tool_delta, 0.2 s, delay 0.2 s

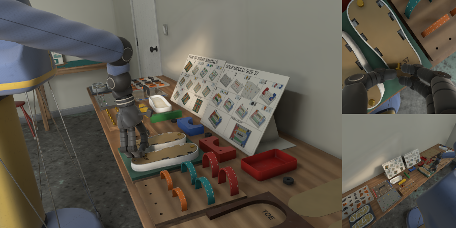R -146 441 917, 14 99 -6, -34 -1 -94, 6, tips 0 -17 159, 15 14 161, -15 10 159. Base. Camera 474, -3 32 95, 100 9 0

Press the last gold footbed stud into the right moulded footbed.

R503501484501500506494t500503498i500496498m500500500 B500500500
